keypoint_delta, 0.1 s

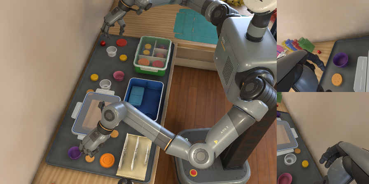R -111 863 1051, 0 100 0, -95 0 -33, 45, tips 17 16 124, 26 77 125, 6 77 125, -13 40 67. L -182 1041 532, 0 100 0, 80 0 60, 30, tips 17 -15 121, 26 -78 123, 6 -44 74, -13 -41 66. Camera 1126, 0 78 63, 100 0 0

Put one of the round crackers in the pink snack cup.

R500500500t500500500i500500500r500500500 L494515491505500505494500495t500505494i501495492m500500501r500500501
